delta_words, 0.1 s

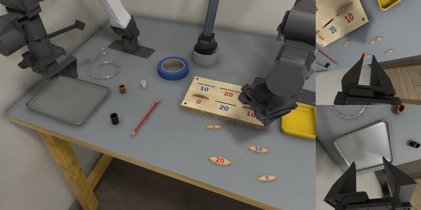R -298 452 620, 1 100 3, 85 1 -53, 75. L 234 466 413, -27 96 -4, 47 9 -88, 23. Camera 568, -3 70 71, 100 5 0

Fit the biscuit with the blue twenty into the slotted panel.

L right 6 down 3 away 27 tipnear 2 cw 12 tipleft 4
